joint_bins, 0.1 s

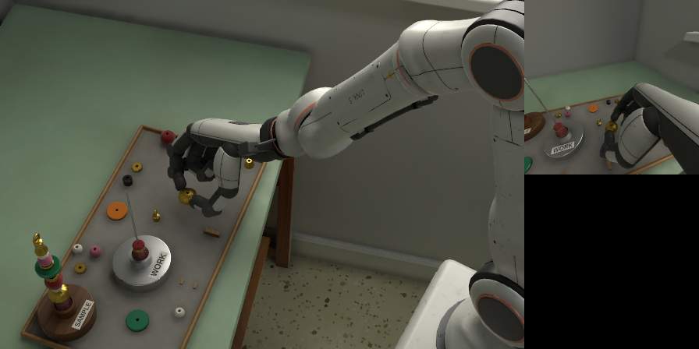R joints 16 12 136 110 30 -101, 593 5 59, 21 53 -82, 93 -37 0, 12, tips 25 42 155, 25 89 157, 9 61 96, -14 57 85, -30 57 77. Torso joints 464. Base. Camera 102 588 1144, 30 -51 -80, -86 -52 0

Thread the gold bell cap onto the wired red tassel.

123 120 125 108 124 153 0 128 130 127 128 128 128 128 128 127 127 128 127 128 128 128 128 128 128 128
